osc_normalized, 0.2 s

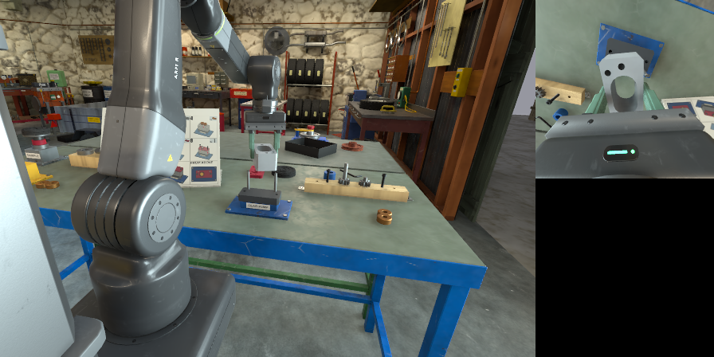R 479 -125 156, 0 0 -100, -32 95 0, 58. Base. Camera -264 -262 367, 92 15 -36, 17 -98 2

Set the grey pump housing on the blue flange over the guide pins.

[-0.057, 0.005, 0.020, -0.001, -0.003, 0.401, 0.17, 0.000, 0.000, 0.000]
